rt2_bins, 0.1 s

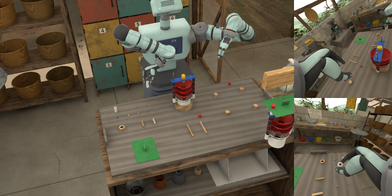R 398 -218 248, 49 -32 -81, -54 -84 1, 4, tips 13 28 104, 13 51 105, 5 37 56. L 454 189 362, -13 -23 -96, -85 52 0, 20, tips 12 -17 104, 13 -62 105, 6 -37 62. Base. Camera 1873 -493 1306, -78 14 -62, 24 97 -8

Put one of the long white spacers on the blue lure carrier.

0 128 142 139 128 128 137 255 128 128 128 128 128 128 128 128 128 128 128 128 128 128 128 192 128 128 128 128 128 128 128 128 128 128 128 128
